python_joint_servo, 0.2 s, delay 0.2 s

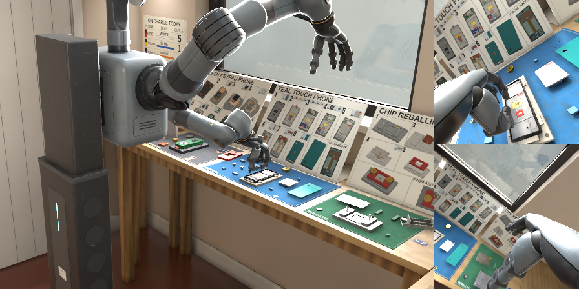R joints 51 132 -31 118 121 -62 18, 466 -421 438, 1 0 -100, 100 0 1, 96, tips 17 -13 122, 29 106 123, 6 107 125, -18 107 121. L joints 57 8 -79 88 18 -92 100, 505 -154 35, 2 0 -100, -99 -15 -2, 4, tips 17 -32 108, 25 -61 109, 6 -44 74, -13 -40 65. Torso joints 643. Base. Camera -716 -1230 667, 65 69 -32, 73 -68 3
right.servo_j([0.891, 2.312, -0.542, 2.051, 2.110, -1.076, 0.313])
right.gripper.move(0.096)
right.move_thumb(0.017, -0.013, 0.122)
right.move_index(0.029, 0.106, 0.123)
right.move_middle(0.006, 0.107, 0.125)
right.move_ring(-0.018, 0.107, 0.121)
left.servo_j([0.999, 0.132, -1.386, 1.540, 0.318, -1.612, 1.750])
left.gripper.move(0.004)
left.move_thumb(0.017, -0.032, 0.108)
left.move_index(0.025, -0.061, 0.109)
left.move_middle(0.006, -0.044, 0.074)
left.move_ring(-0.013, -0.040, 0.065)
torso.move(0.643)
base.move(0.000, 0.000, 0.000)

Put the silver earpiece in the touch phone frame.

left.servo_j([0.996, 0.145, -1.371, 1.565, 0.332, -1.627, 1.739])
left.gripper.move(0.005)
left.move_thumb(0.017, -0.031, 0.107)
left.move_middle(0.006, -0.044, 0.075)
left.move_ring(-0.013, -0.040, 0.066)
